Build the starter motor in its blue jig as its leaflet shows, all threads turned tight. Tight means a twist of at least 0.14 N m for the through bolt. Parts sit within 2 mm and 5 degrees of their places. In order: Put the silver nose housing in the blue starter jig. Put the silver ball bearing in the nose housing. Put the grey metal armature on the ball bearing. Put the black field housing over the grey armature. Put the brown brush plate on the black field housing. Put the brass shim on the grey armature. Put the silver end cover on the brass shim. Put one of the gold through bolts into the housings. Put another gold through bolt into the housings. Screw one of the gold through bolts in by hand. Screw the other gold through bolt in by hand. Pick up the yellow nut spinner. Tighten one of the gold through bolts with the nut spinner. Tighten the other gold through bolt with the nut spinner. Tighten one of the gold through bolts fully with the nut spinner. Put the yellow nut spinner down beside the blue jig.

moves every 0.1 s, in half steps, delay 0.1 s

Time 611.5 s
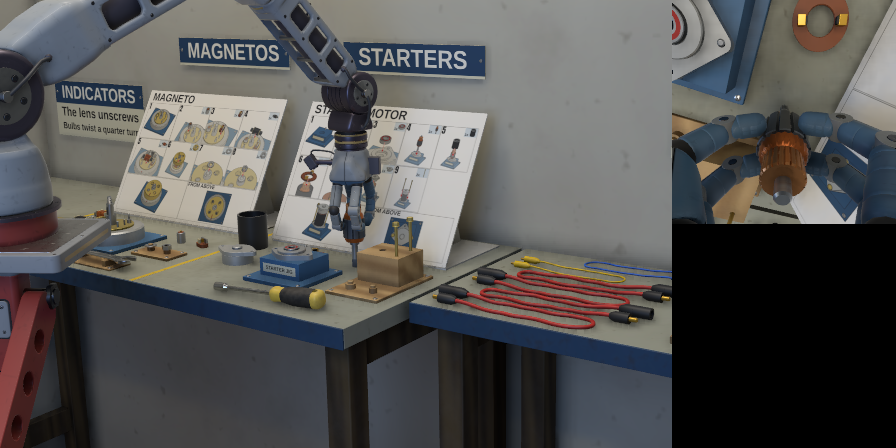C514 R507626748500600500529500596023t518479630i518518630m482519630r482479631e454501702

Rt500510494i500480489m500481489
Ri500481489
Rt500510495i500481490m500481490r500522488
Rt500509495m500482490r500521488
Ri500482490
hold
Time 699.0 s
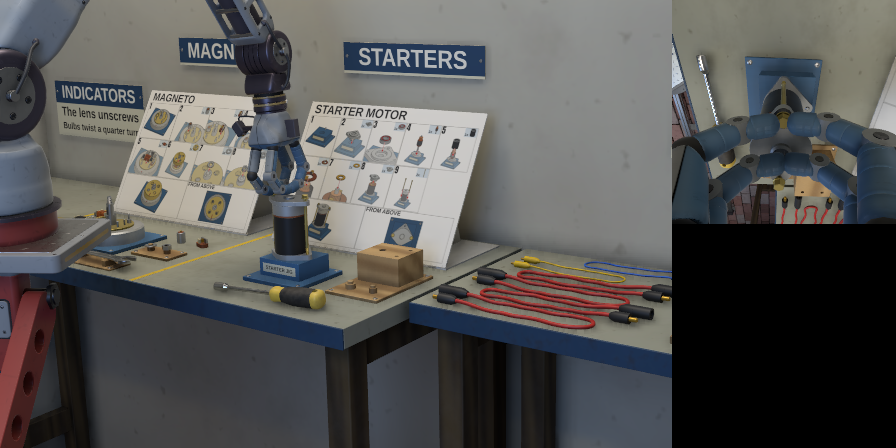C514 R475607737507600493572500569005t518490630i518511631m482506629r482494630e431471696

R485500491500620500500t501504497i500491495m500495497r500505497
R482500495500620500500
R483500499500618500500t500505497i500490495m500494496r500506496
R482500502500618500500
R483500506500618500500i500489494m500493496r500507496
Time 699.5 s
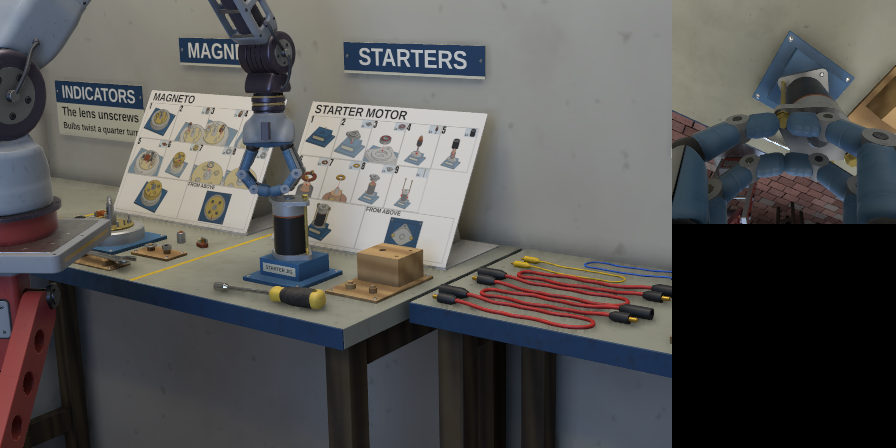C514 R471607736497600491596500472005t518489630i518510631m482506629r482494629e432472696

R485500510498618501500t500506496r500508495
R487500513499618503500t500507496i500487493m500491495r500510495
R490500514500618500500
R494500516500618500500t500508496i500486492m500489494r500511494
R498502518500618500500t500509495i500485491m500488493r500512493
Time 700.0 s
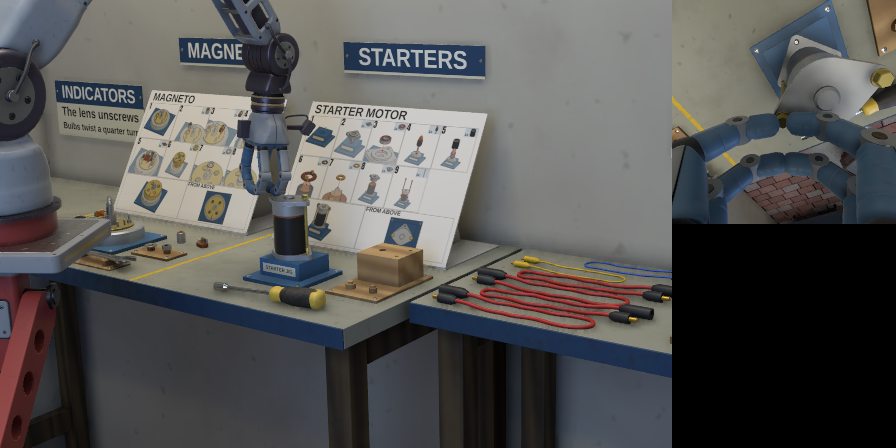C514 R467607739490599498524500403005t518490630i518510631m482506630r482494630e433472695

R500502519500620500500i500484490m500488492r500512492
R505500518500618500500
R506500513500600500500t500510494i500482489m500487491r500513491
R505500508500566500500i500482488m500486491r500514491
R503502505500534500500t500506497i500490495m500493496r500508496
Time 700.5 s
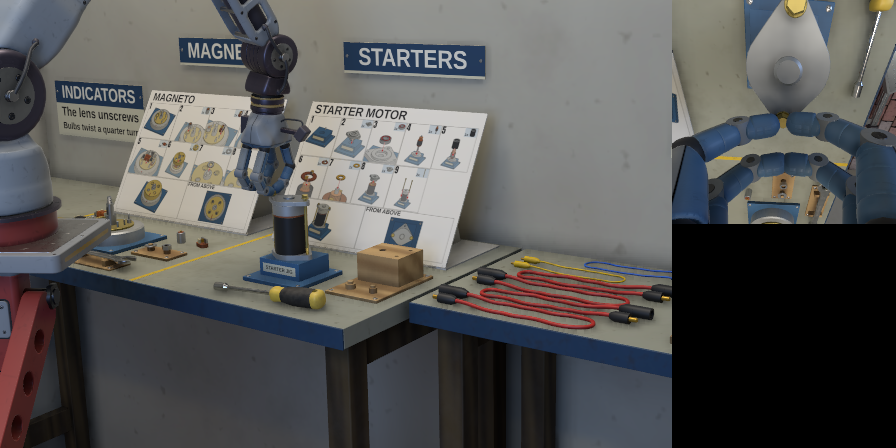C514 R468607743492599506442500419004t518490630i518510631m482505629r482495630e433471695

Rt500500499i500500499m500499500r500501500
Rt500499500i500501500m500501500r500499500
hold
R500500500t500498500i500501500m500501499r500499499
Rt500498500i500501500
Rt500494500i500505500m500504500r500495500
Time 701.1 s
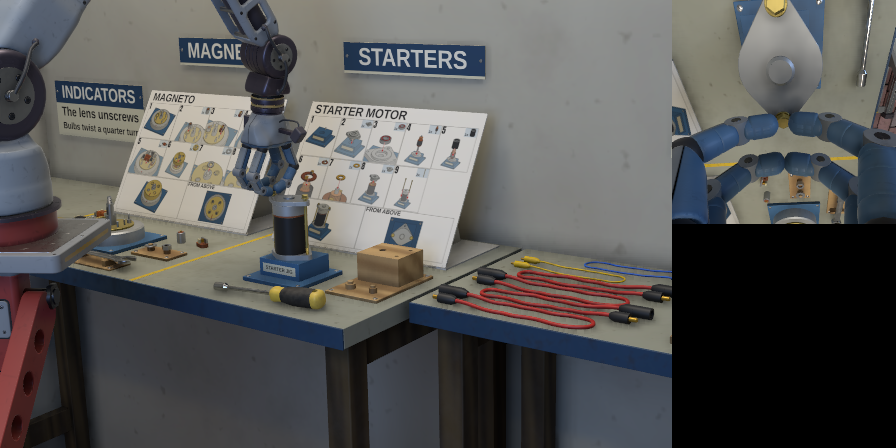C514 R468607744492599507435500424008t518488630i518512631m482508629r482493630e433471695

Ri500507499m500508500r500492500
Rt500498501i500504500m500507501
Ri500501500m500505501r500495501
Ri500499500
Rt501500500
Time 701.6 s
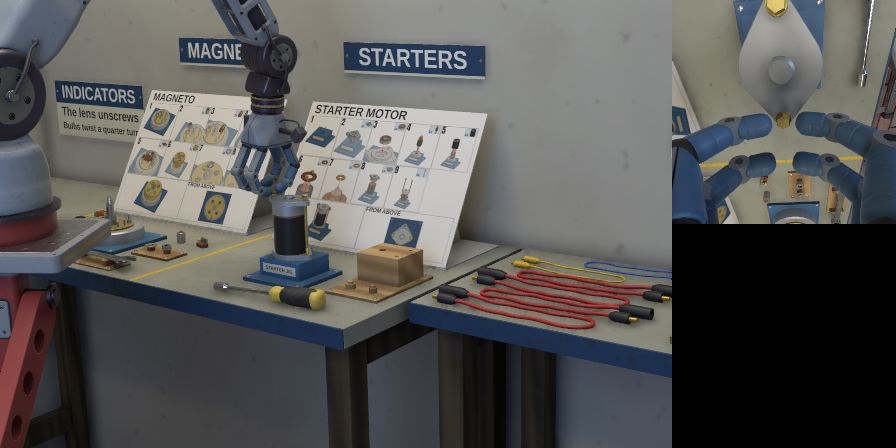C514 R468607744492599507435500424017t518484631i518517631m482515630r482485630e433471695

R498500497500476500500
R495500492500434500500
R494500487500400500500m500501500
R496500483500388500500
R500500481500386500500
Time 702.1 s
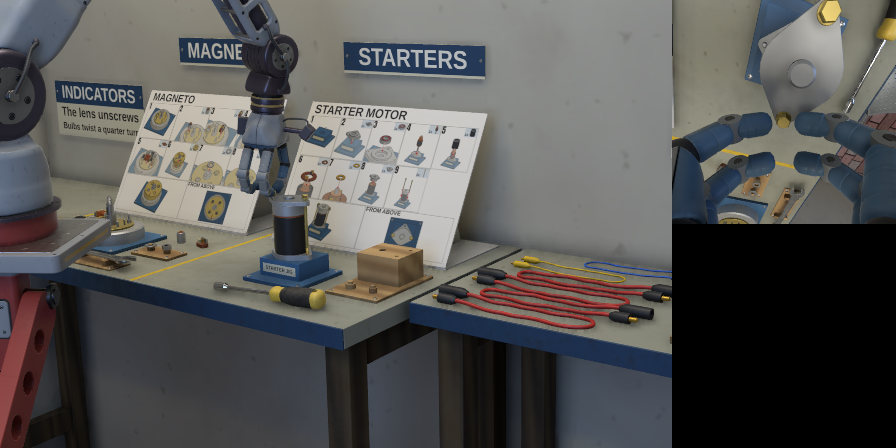C514 R467607742490599502479500402017t519484631i518516631m482516630r482484631e433472695

R502500482500386500500
R505500485500386500500
R507500486500386500500
R511500488500384500500
R515500490500384500500
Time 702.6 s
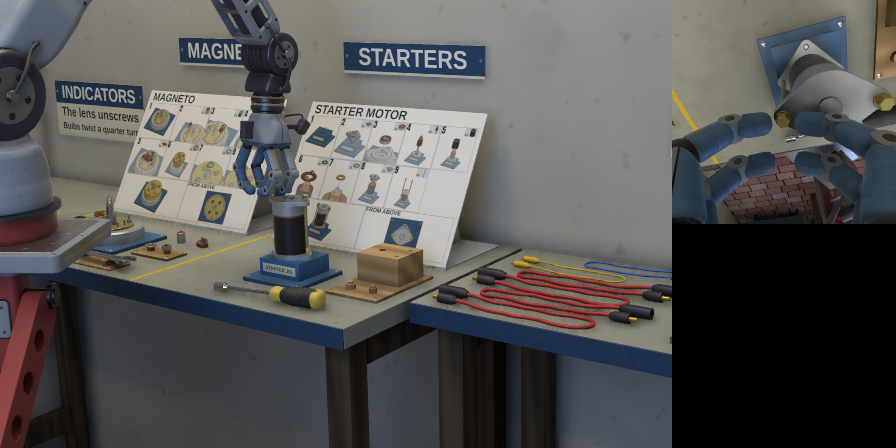C514 R469607737493599492579500438017t519484631i518516631m482516630r482484631e433472696

R516500495500386500500
R517500496500386500500
R517500501502386499500
R517500504502386499500
R514500507500386500500
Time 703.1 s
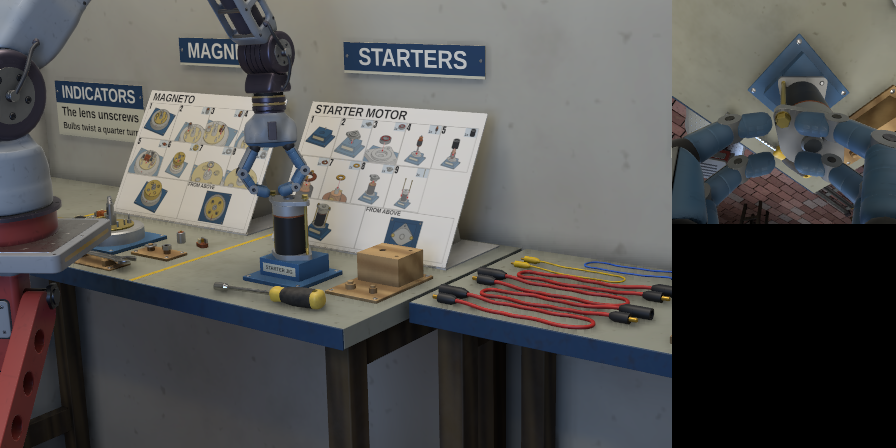C514 R473607736503600491594500534017t519484631i518516631m482516630r482484631e432472696

R514500510500386500500
R512500511500386500500
R509500513502386499500
R505500516500386500500
R504500517500386500500
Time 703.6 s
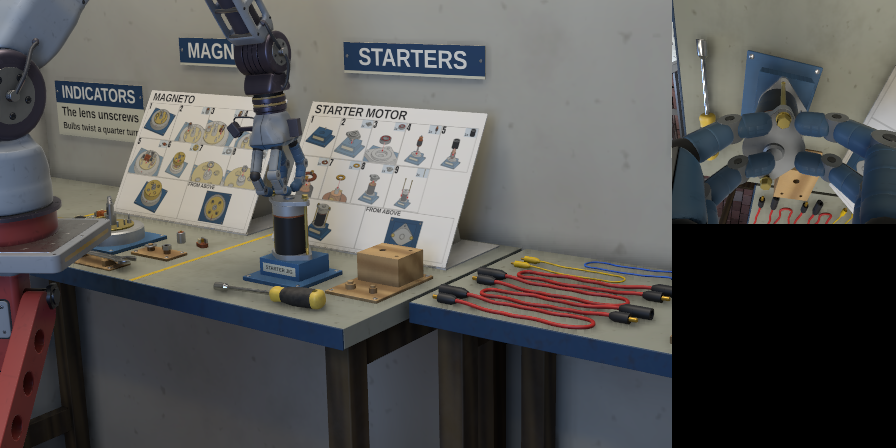C514 R476607740510600498521500598017t519484631i518516631m482516630r482484631e431471695

R499500517500386500500
R495500515502388499500
R493500514502390499500
R491500513502394499500
R489500512500394500500
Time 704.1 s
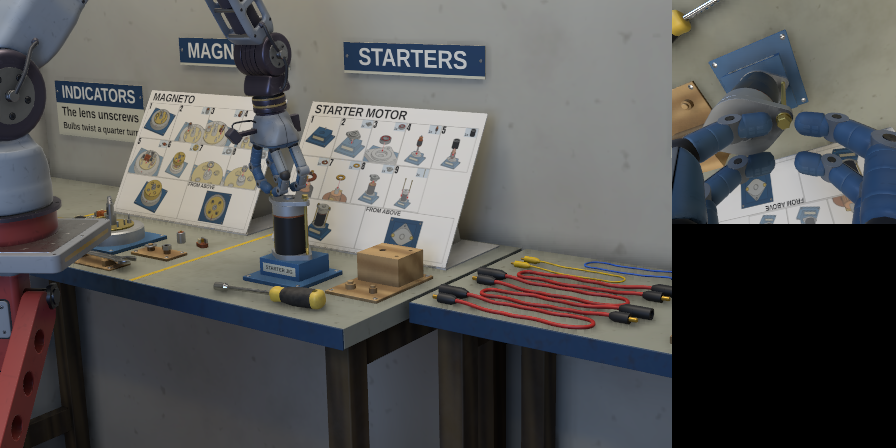C514 R475607744507599508431499572017t519484631i518516631m482516630r482484631e431470695

R487498509500392500500
R487500506500400500500
R492500503502438499500
hold
R500500500500496500500
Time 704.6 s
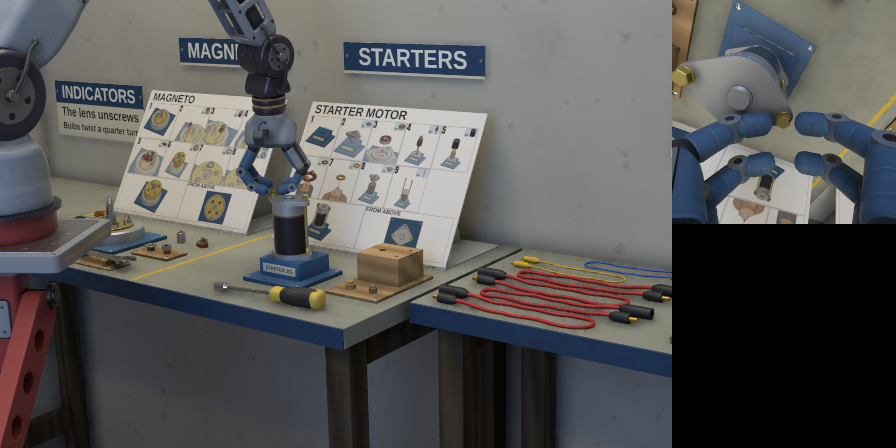C514 R472607745501599511401499516017t519484631i518516631m482516630r482484631e432471694

R500500500
hold
hold
R500500500499500498500
R500500500499498498500t500502500i500498500m500498500r500502500
Rt500505500i500495500m500495500r500505500
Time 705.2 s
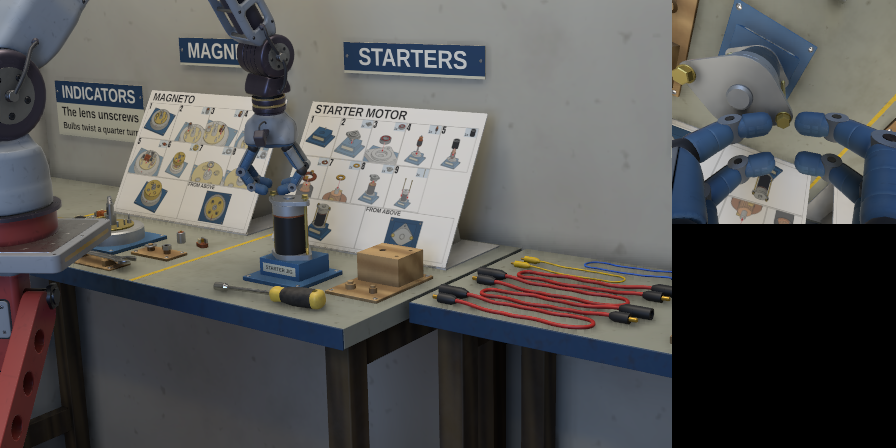C514 R472607745501599511401500515017t519484631i518516631m482516630r482484631e432471694

Ri500495500r500505500
Rt500504500i500495500m500495500r500505500
Rt500504500i500495500m500495500r500505500
Rt500499500i500499500m500495500r500505500
Ri500500499m500495500r500505500
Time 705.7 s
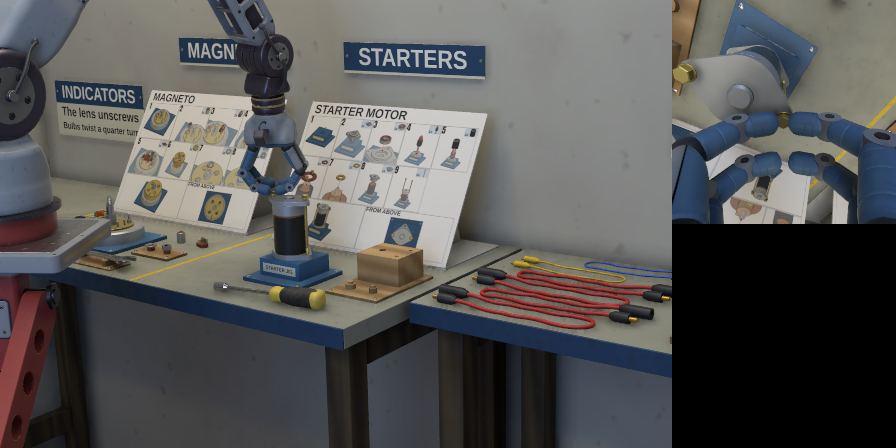C514 R472607745502599510401500514006t519489631i518511632m482509631r482491631e432471694

Rt500500499i500498499m500499500r500501500
R500502500t500509495i500486492m500490493r500511492
Rt500516489i500476483m500480484r500520483
R500500500500504500500t500517488i500475481m500478482r500522481
R502500499500516500500r500521483
R506500498500536500500t499517488i500473480m500478484r500522483
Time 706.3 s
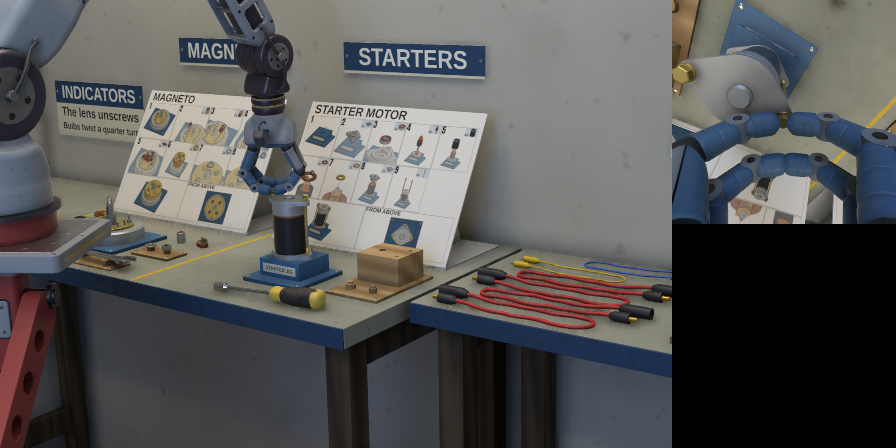C514 R473607745502599510401500516005t519490630i518510631m482505628r482495629e432471694

R509502496500568500500i500473479m500478483r500523482
R512502492500594500500t499518487i500472478m500477482
R512502490500606500500i500471477r500524481
R511502488500608500500t500519486i500471476m500476481r500524480
R509502487500608500500
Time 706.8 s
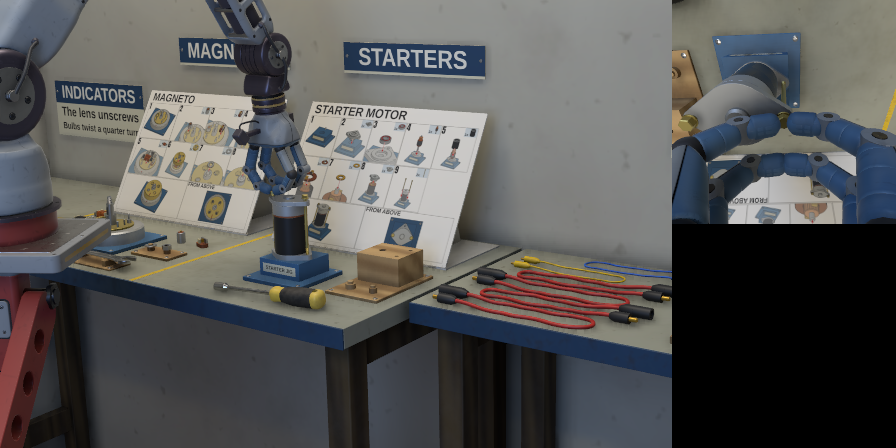C514 R475607744507599507428500570005t518490630i518510631m482505629r482495629e431470695

R506502484500608500500
R504502483500610500500
R501502483500614500500
R496502483500618500500
R492502484499620498500
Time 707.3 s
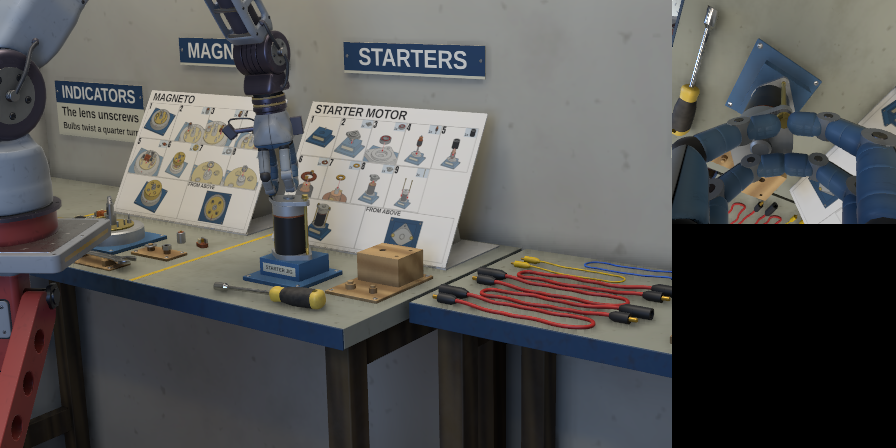C514 R476607739510599497527500596004t518490630i518511631m482505629r482495629e431471696

R490500485499620498500
R487502487500618500500
R485502491500618500500
R484502494500618500500
R483500496500620500500
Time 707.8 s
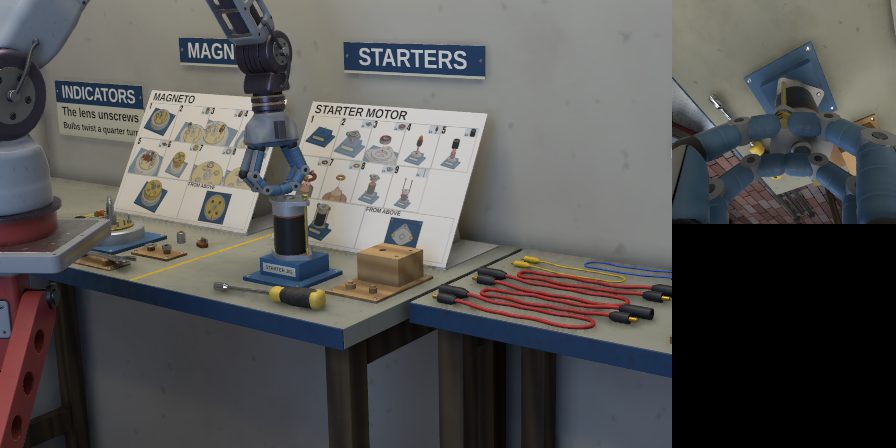C514 R473607736503599490597500524004t518490630i518511631m482505629r482495629e432472696

R483500499500620500500
R483500504500620500500
R484500508500618500500
R486500511500618500500t501518486i499470475
R490500514500620500500
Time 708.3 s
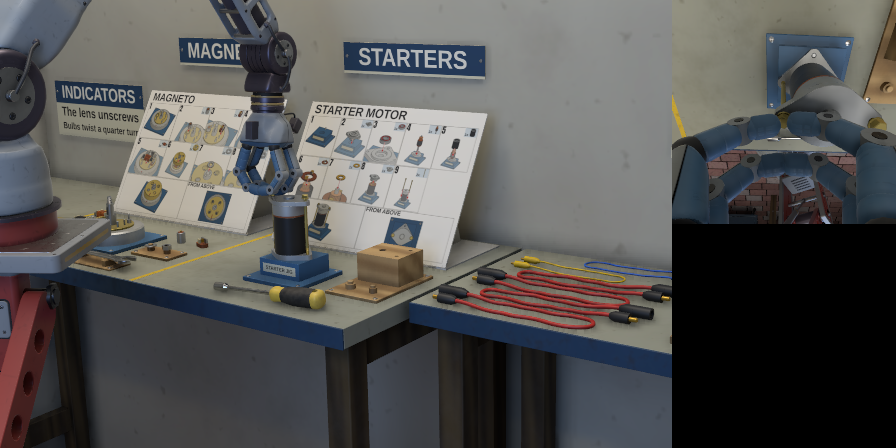C514 R468607737493599492570500428004t518490630i518511631m482505629r482495629e433472696

R494500516502620499500
R496500517502618499500
R500500519500618500500
R505500518500620500500i499471475
R507500515500600500500i499471475
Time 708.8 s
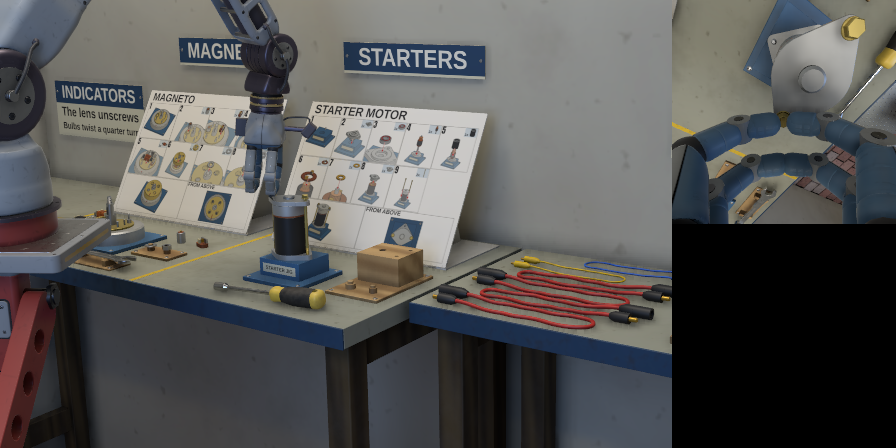C514 R467607742490599502472500404004t519490631i518510632m482505629r482495629e433472695

R505500508500566500500i499471475
R503500505500534500500t500510494i499483489m500487492r500514491
Rt500500499i500499500m500499500r500501500
Rt500499500i500501500m500500501r500500501
R500502500500500500500m500501500r500499500
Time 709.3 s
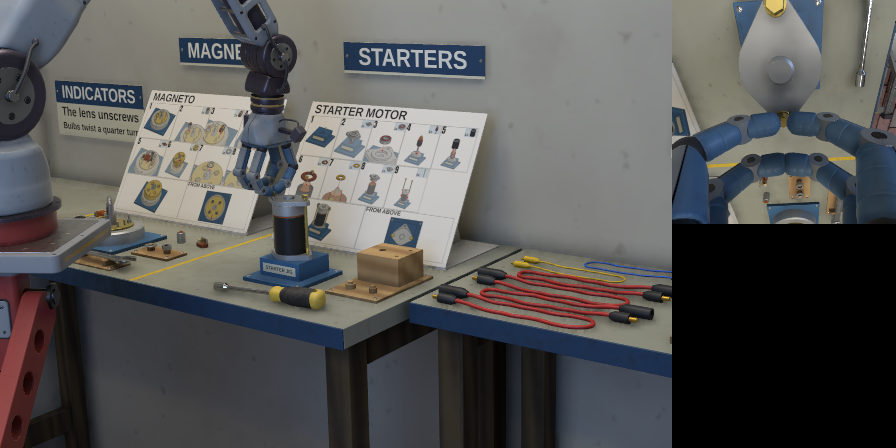C514 R468607744492600506435500424005t519490631i518510632m482506629r482494630e433471695

Rt500498500i500501500
Rt500498500i500501500m500500499r500499499
Rt500494500i500505500m500504499r500496499
Ri500507499m500508500r500492500
Rt500497500i500505499
Ri500501499m500505501r500494501
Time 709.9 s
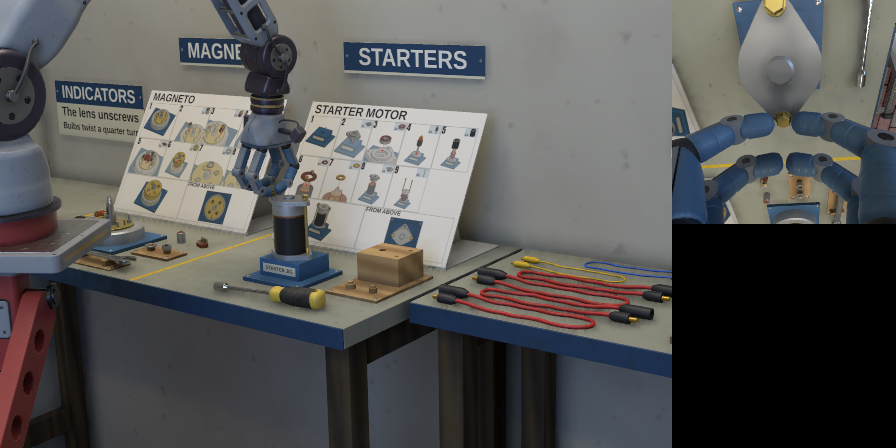C514 R468607744492600506435500424017t519484631i518516631m482512629r482488630e433471695

Rm500503501
hold
R498500497500476500500
R495500492500432500500
R494500487500400500500
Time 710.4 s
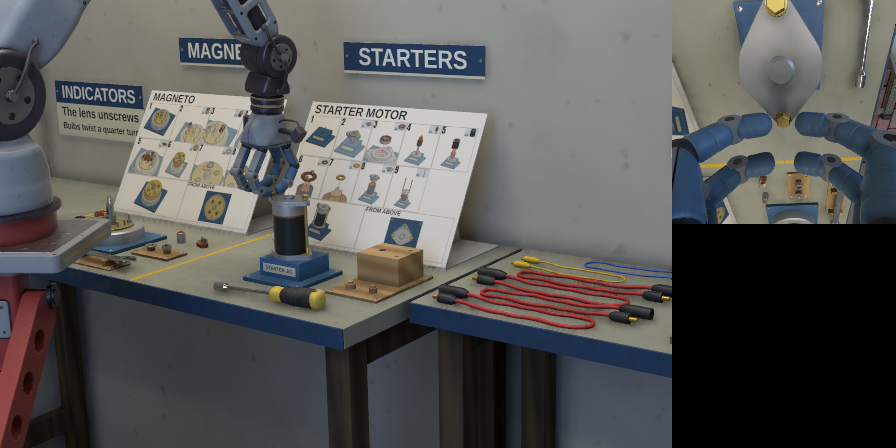C514 R468607743492599505444500417017t519484631i518516631m482516630r482484630e433472695

R496500483500388500500
R499498484500386500500
R501498483500384500500
R505500485500384500500
R509500485498386501500
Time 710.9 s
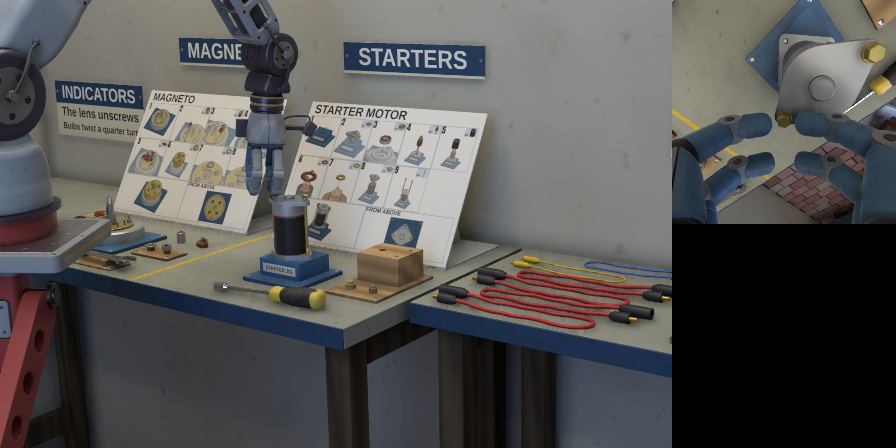C514 R467607739491600496539500408017t519484631i518516631m482516630r482484630e432472696

R511500488498386501500
R513500491500386500500
R516500495500386500500
R517500496500386500500
R516500499500386500500
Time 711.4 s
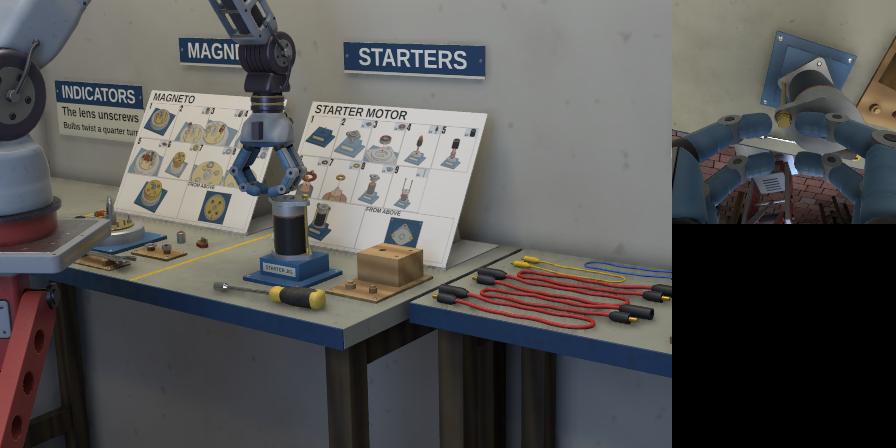C514 R471607736498599490599500484017t519484631i518516631m482516630r482484630e432472696

R516500502500386500500
R516500506500386500500
R515500509500386500500
R513500513500386500500
R510500515500386500500
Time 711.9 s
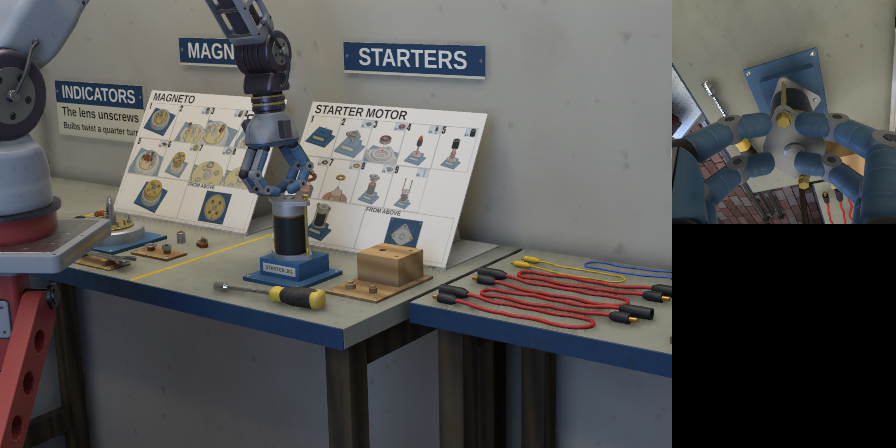C514 R475607737508599493566500575017t519484631i518516631m482516630r482484630e431471696

R505500516500386500500
R501500516500386500500
R499500517500386500500
R496500517500388500500
R494500513500390500500
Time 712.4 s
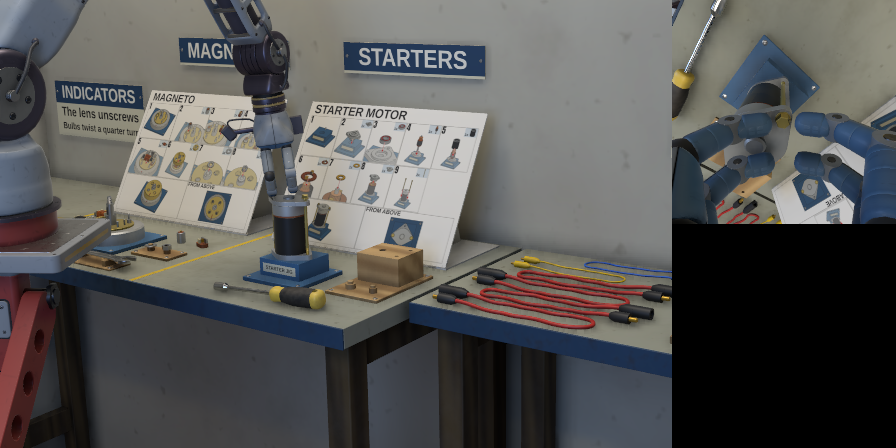C514 R476607742510599503472500596017t519484631i518516631m482516630r482484630e431471695

R491500513500392500500
R489500512500394500500
R487500509500394500500
R487500506500402500500
R492500503500438500500
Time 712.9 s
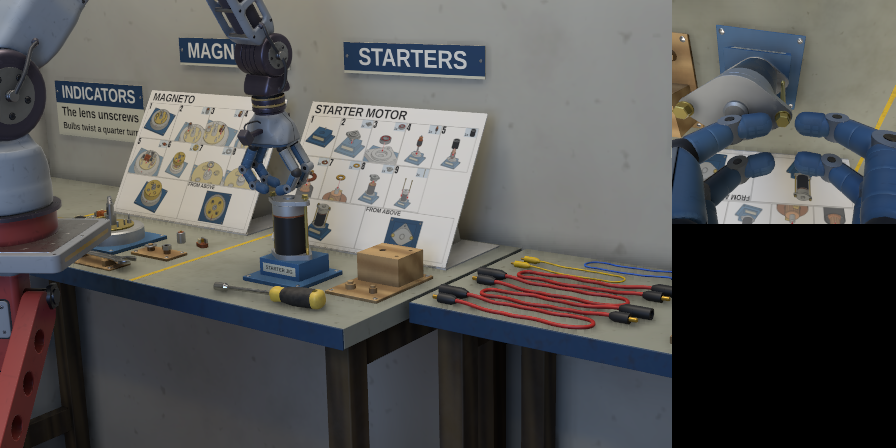C514 R473607745503599510406500534017t519484631i518516631m482516630r482484630e432471694

R497500502500476500500
hold
hold
R499502498502500499500
Rt500502500i500498500m500499500r500501500
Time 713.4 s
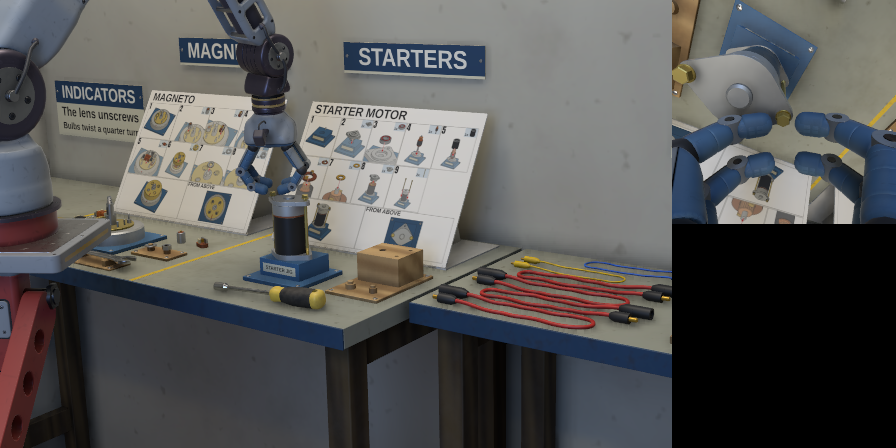C514 R472607745502599510401500515017t519484631i518516631m482516630r482484630e432471694

Rt500506500i500495500m500495500r500505500
hold
Rt500504500i500495500m500495500r500505500
Rt500498500i500495500m500495500r500505500
Ri500495500m500495500r500505500
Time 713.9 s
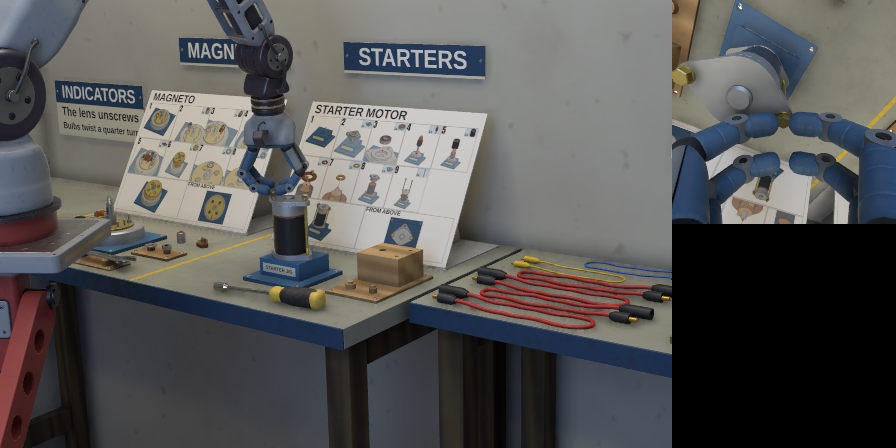C514 R472607745502599511401500515007t519488631i518511631m482510630r482490630e432470694

Ri500500499m500495500r500505500
Rt500501500i500499499m500498500r500502500
Rt500505498i500493496m500495497r500505497
Rt500504498i500493497m500496497r500504497
R500502500500502500500t500504498i500493497m500496497r500504497
R503502501500514500500i500493497m500496498r500504498
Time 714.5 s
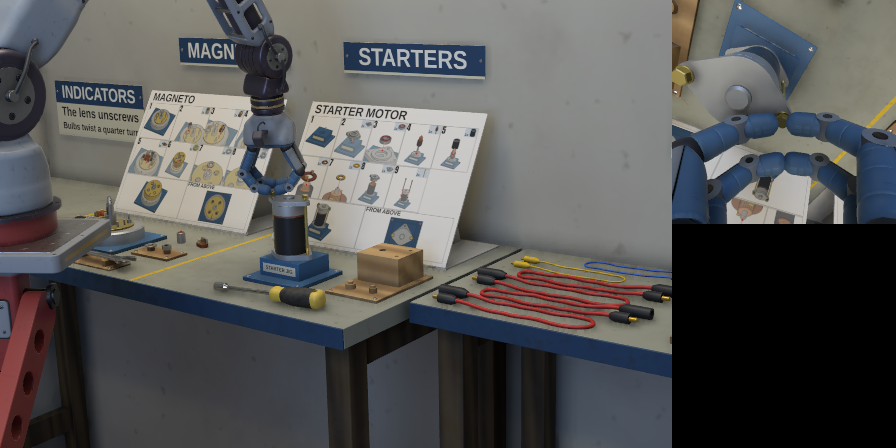C514 R472607745502599511401500516005t519489630i518510630m482506630r482494630e432470694

R506502498500534500500
R509502496500564500500
R513502494500590500500
R512502490501604502500
R511502488501608502500
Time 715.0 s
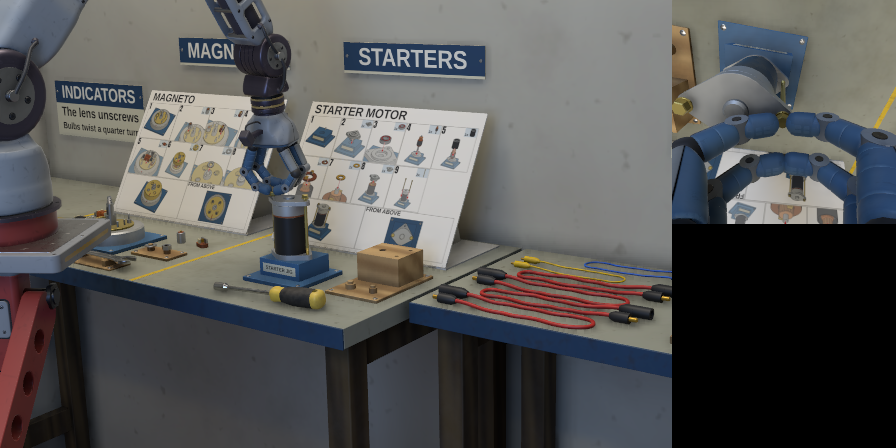C514 R474607744507599508421500561005t519489630i518510631m482506630r482494630e431470695

R509502485500610500500
R506502484500608500500
R504502483500610500500
R500502481500614500500
R495502482500616500500
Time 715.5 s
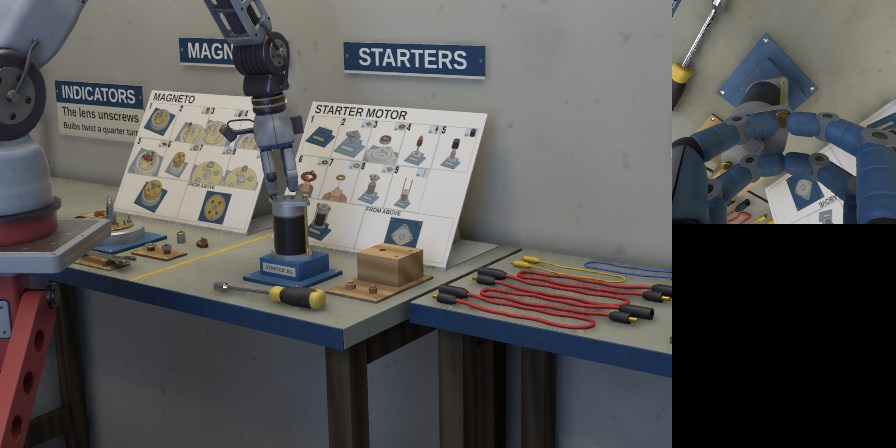C514 R476607740511599500506500600005t519489630i518510631m482506630r482494630e431471695

R492502484500618500500
R490502485500618500500
R487502487500618500500
R484502489500618500500
R482502495501620502500
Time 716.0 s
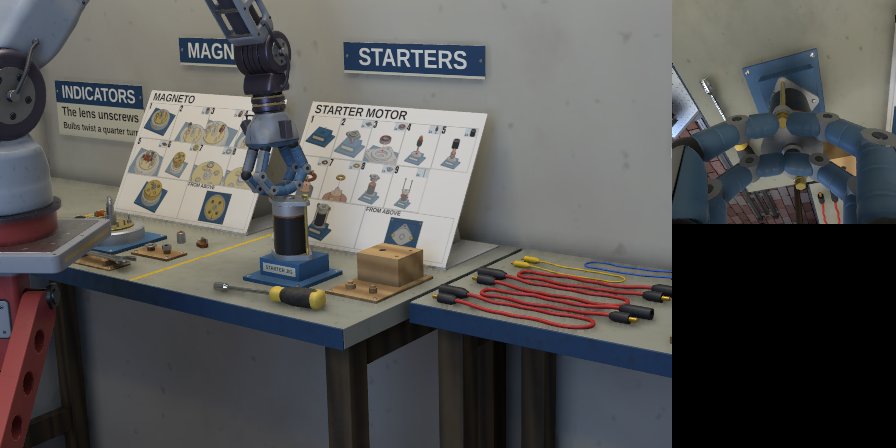C514 R474607736505599491589499546005t519489630i518510631m482506630r482494630e431472696

R482502498501620502500
R482500502500618500500
R482500505500618500500t500502500i500492496
R482500509500618500500
R486502511501618502500
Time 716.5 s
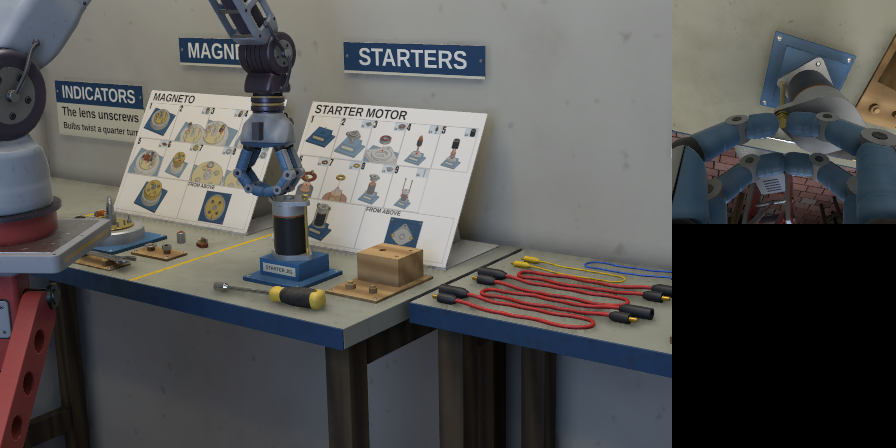C514 R469607736495600492584500445005t519489630i518510631m482506630r482494630e432472696

R488502515501618502500
R492502517500618500500t500503498i500490494m500495497r500505497
R495502518500618500500
R499502520500618500500t500504498i500489493m500493496r500507496
R503500519501618502500
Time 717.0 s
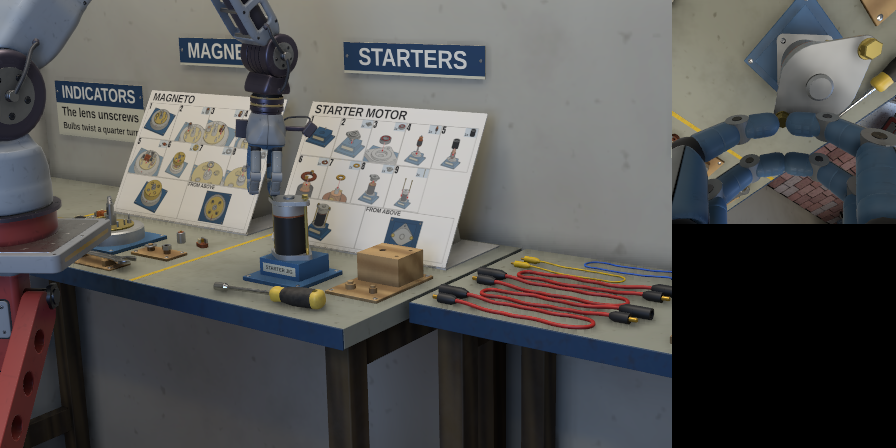C514 R467607740490600501495500400005t519489630i518509631m482506629r482494629e433472695

R505500516501602502500t500506497i500487492m500492495r500508495
R505500511500570500500
R504500507500538500500t500504498i500492496m500495497r500505497
Rt500501500i500499500m500499500r500501500
Rt500499500i500501500m500501500r500499500
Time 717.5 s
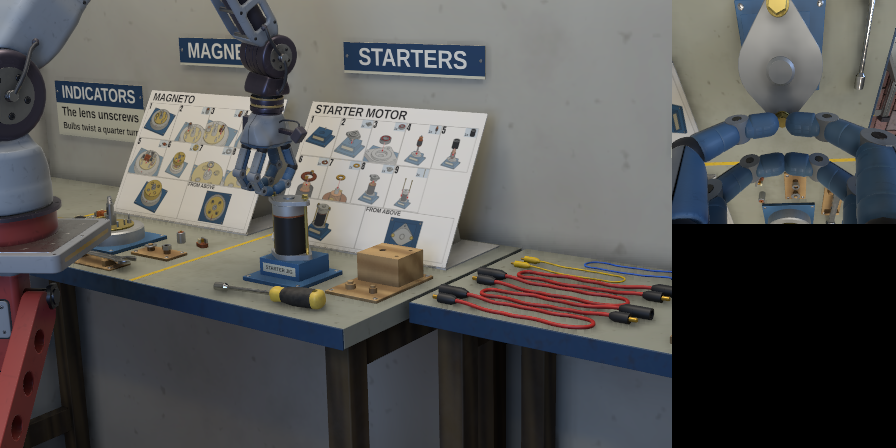C514 R468607743492599507435500424005t519489630i518509631m482506629r482494629e433471695

hold
Rt500498500i500501500m500501500r500499500
Rt500498500i500502500m500501500r500499500
Rt500495500i500505500m500504500r500496500
Ri500507500m500508500r500492500
Rt500498500i500504500
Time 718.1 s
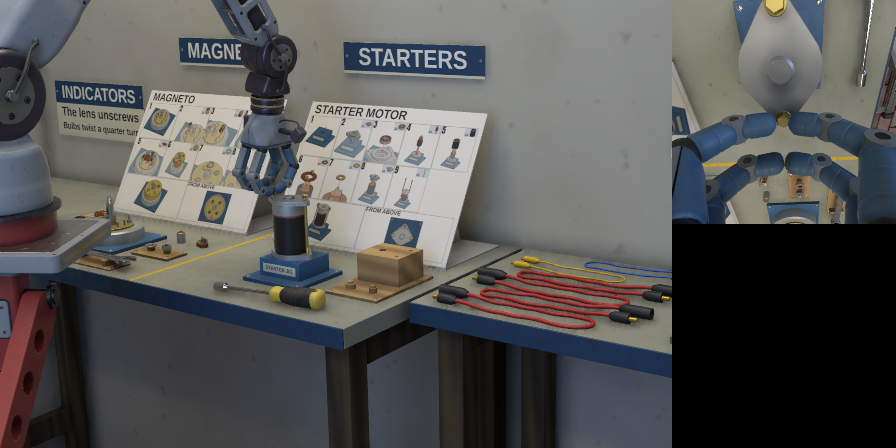C514 R468607744492599507435500424013t519485630i518513631m482509630r482491630e433471695

Rm500505501
Rr500498501
hold
R498500497500480500500
R495500492500438500500
